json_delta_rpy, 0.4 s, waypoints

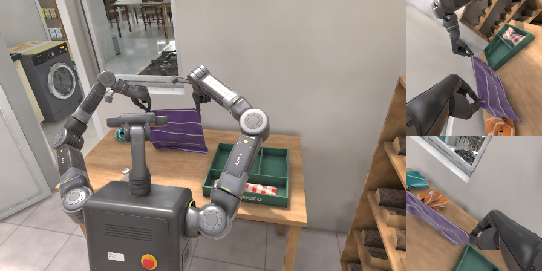R 642 -61 1035, 0 8 -100, 100 9 0, 0, tips 13 41 125, 17 50 125, 7 45 63, -10 43 56, -22 41 51. L 641 186 1031, 35 -13 -93, -14 97 -19, 0, tips 16 -40 123, 17 -54 124, 7 -45 63, -10 -43 56, -22 -42 51. Base. Camera -451 -347 1605, 82 21 -53, 20 -98 -6

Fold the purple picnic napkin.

{"right": {"position": {"x": -22.5, "y": 0.4, "z": -7.3}, "rotation": {"roll": 0.0, "pitch": 0.2, "yaw": 0.0}, "thumb": {"thumb_x": 4.5, "thumb_y": 24.3, "thumb_z": -9.2}, "index": {"index_x": 3.8, "index_y": -22.5, "index_z": -10.6}, "middle": {"middle_x": -0.5, "middle_y": -0.2, "middle_z": 0.1}, "ring": {"ring_x": -0.1, "ring_y": 0.3, "ring_z": -0.2}, "little": {"little_x": 0.8, "little_y": -1.2, "little_z": 1.0}}, "left": {"position": {"x": -23.1, "y": 0.0, "z": -8.4}, "rotation": {"roll": -0.1, "pitch": 0.2, "yaw": -0.1}, "thumb": {"thumb_x": 0.9, "thumb_y": -15.8, "thumb_z": -6.3}, "index": {"index_x": 1.9, "index_y": 14.0, "index_z": -6.3}, "middle": {"middle_x": -0.1, "middle_y": 0.2, "middle_z": 0.7}, "ring": {"ring_x": -0.2, "ring_y": -0.3, "ring_z": -0.3}, "little": {"little_x": 0.4, "little_y": 0.0, "little_z": 0.0}}, "base": {"forward": -0.6, "left": 0.0, "turn_left": 0.0}}
